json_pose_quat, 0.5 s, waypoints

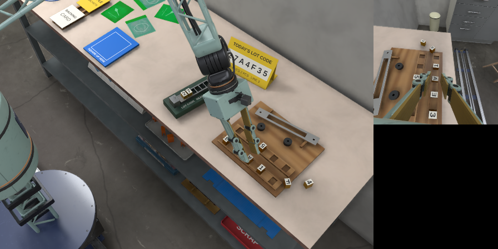R 632 -621 888, -2 -55 -84, -100 4 0, 35. Base. Camera 67 -990 1986, 37 44 -82, 74 -67 -3
{"arm": {"position": [0.632, -0.621, 0.888], "rotation": [0.207, 0.663, -0.692, 0.197], "gripper": 0.035}, "base": [0.000, 0.000, 0.000]}

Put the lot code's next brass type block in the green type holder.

{"arm": {"position": [0.632, -0.621, 0.874], "rotation": [0.207, 0.663, -0.692, 0.196], "gripper": 0.017}}
